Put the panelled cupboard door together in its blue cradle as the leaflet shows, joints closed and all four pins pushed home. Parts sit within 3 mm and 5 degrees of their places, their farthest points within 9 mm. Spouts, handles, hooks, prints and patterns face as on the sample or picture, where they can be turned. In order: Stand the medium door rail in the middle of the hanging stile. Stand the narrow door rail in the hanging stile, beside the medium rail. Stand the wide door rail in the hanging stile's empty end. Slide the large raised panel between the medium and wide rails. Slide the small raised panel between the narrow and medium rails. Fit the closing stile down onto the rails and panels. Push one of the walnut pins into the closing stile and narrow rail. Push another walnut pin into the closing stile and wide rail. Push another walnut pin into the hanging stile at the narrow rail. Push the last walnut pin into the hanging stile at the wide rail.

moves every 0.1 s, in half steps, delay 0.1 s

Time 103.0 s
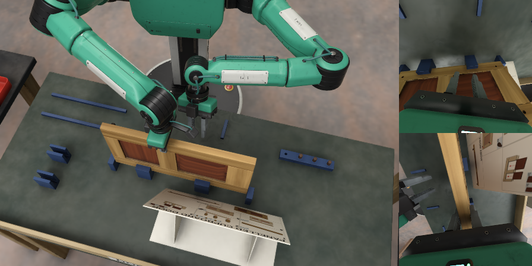C561 R472748373499600499476499403021e405678435 L500769394503589455589477460031e591717423

L607532500530506483500
L607530500530506485500
L609530501532508485500
L609528499532508485500
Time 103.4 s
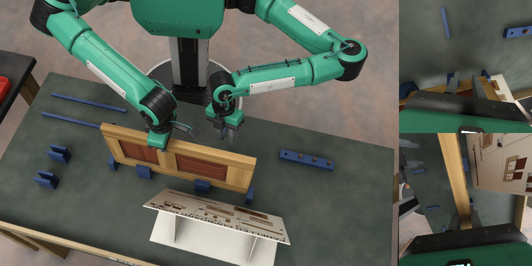C561 R472748373499600499476499403021e405678435 L523776394512596476584477450031e605720433

L607528500530508485500e536506535
L608528502530508487500e531502534
L608526502530508487500
L606524502531506489500
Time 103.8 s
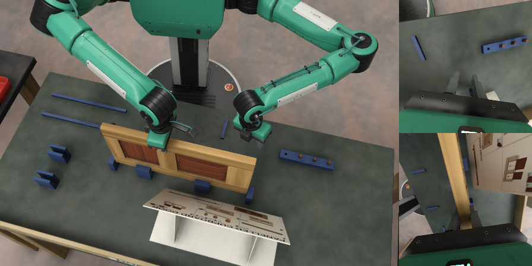C561 R472748373499600499476499403021e405679436 L547782394521598498578482440031e615721442

L604524502533506489500
L599524501531506489500
L591526500527506492500
L581528500523506492500e505508505
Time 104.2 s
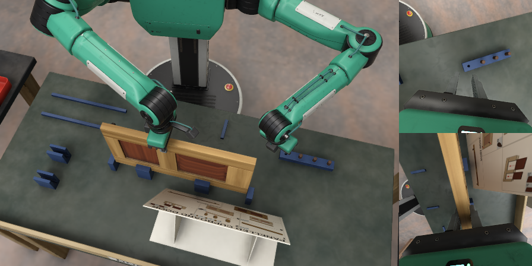C561 R472748373499600499476499403021e405679436 L569788394528594519574492433031e620724447

L566528498519504493500e497504496
L548532499516504496500
L534536499510502497500
L518534501506502497500
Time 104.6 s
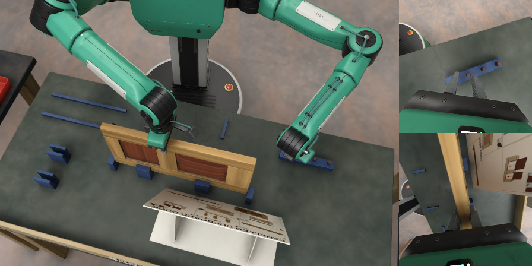C561 R472748373499600499475499403021e404678435 L584795393532589533572500430031e620726448

L506530501
L500522500
L498514500
L498506502
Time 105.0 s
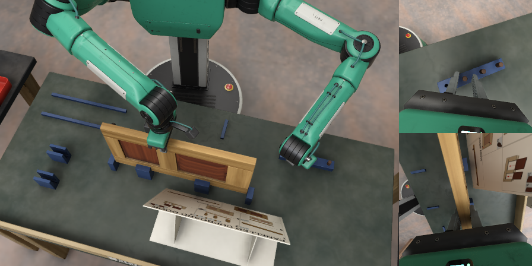C561 R472748373499600499475499403021e404678435 L587801393533588535571501430031e620728447

hold
hold
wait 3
L496496501
hold
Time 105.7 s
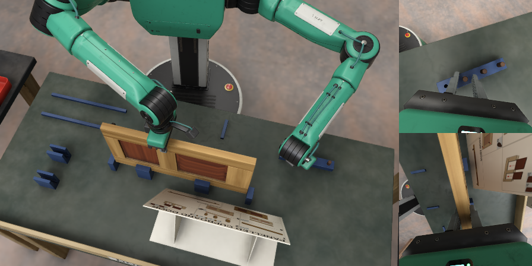C561 R472748373499600499475499403021e404678435 L587802393534588535571501430031e620729447

hold
hold
L500498502500500500469
hold
hold
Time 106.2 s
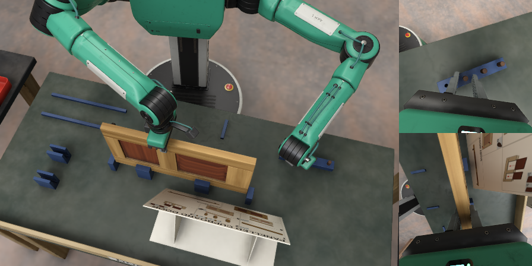C561 R472748373499600499475499403021e404678435 L586802393533588535571501430027e620729447

hold
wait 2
L498492500
L498486500
L498474502
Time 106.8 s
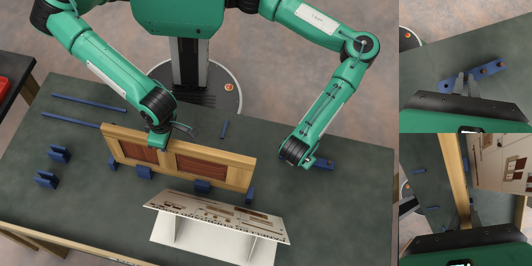C561 R472748373499600499475499403021e404678435 L586802393533588535571501430011e620729447

L498466502
L494458501496498501500
L488454498490498502500
L479452497482496503500
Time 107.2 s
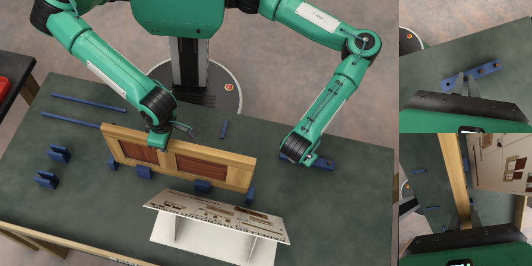C561 R472748373499600499475499403021e404678435 L586797393533588534571500430011e621727448

L471452494477494506500e510482515
L464454491471494507500e508480513
L458456488467492509500
L455458487465492509500
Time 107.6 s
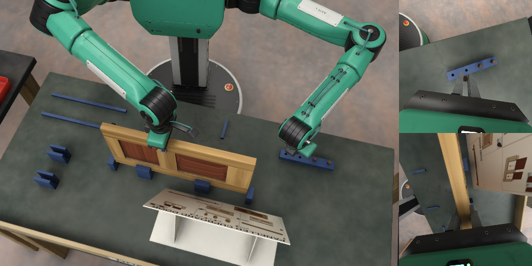C561 R472748373499600499475499403021e404678435 L581786391529594520574491433011e623723452

L455458487465492511500
L457460486465492511500
L456460489465492511500
L456460489466492513500
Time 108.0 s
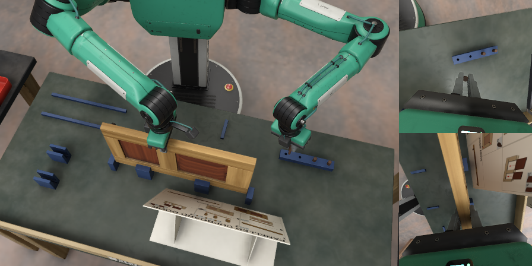C561 R472748373499600499475499403021e405679435 L572778388521598497579481442011e625722456

L456460489466490515500
L456460489466490515500
L456460489466492515500
L458460490468494517500
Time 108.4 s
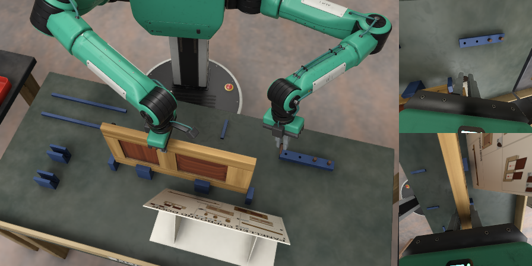C561 R472748373499600499475499403021e405679435 L562769385513595473585475453011e627721459

L458460490469494519500e506494511
L456458491467492519500
L456458493467492519500
L456458493469494521500
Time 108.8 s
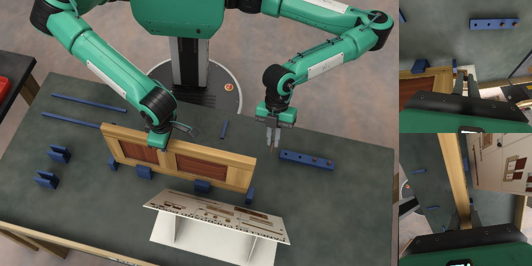C561 R472748373499600499475499403021e405678435 L554761383503587451590477464011e629720461

L458458490469496521500
L458460488469494521500
L458462488471494523500
L453462487471496525500
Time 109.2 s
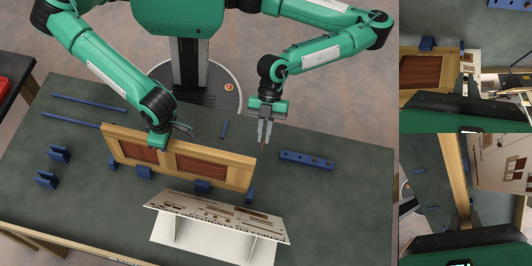C561 R472748373499600499475499403021e405678435 L545753381493574433595484473011e629721462

L455466483471498523500
L456472478473500522500
L460478478479500519500
L471488480486500512500e489504481
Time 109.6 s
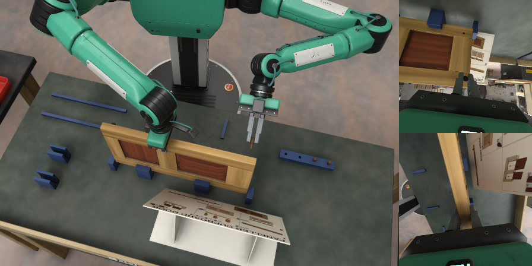C561 R472748373499600499475499403021e405678435 L536746377484556419597495477011e628723460

L481494485491500507500e492500487
L491496491
hold
L498498502
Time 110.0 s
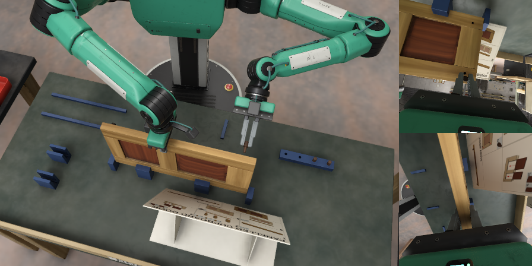C561 R472748373499600499475499403021e405678435 L531745373480549415597500477011e627724457

hold
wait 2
L498502498
L497506496
L497512490
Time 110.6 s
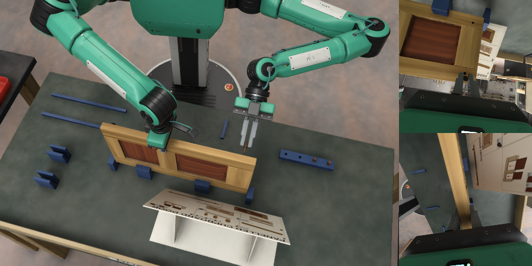C561 R472748373499600499475499403021e405678435 L531745373480549415597500477011e627724457

L496516486
L496514486500502500500
L496508486
L494502487
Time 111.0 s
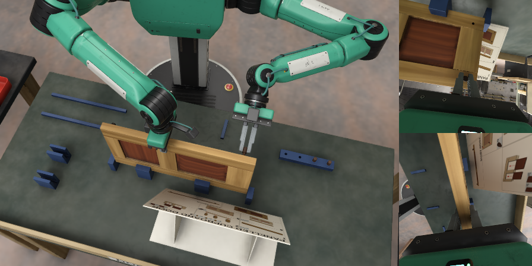C561 R472748373499600499475499403021e405678435 L531748370479549415597500476011e626725456

L494498485
L493498483
L493498481
L493498483
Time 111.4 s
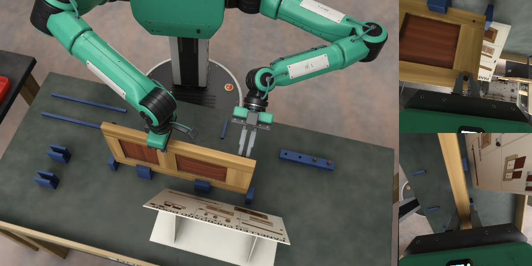C561 R472748373499600500474500404021e405679435 L530748367479550416597500476011e625725454

L495500483
L495500483
hold
hold
L497500492496500499510
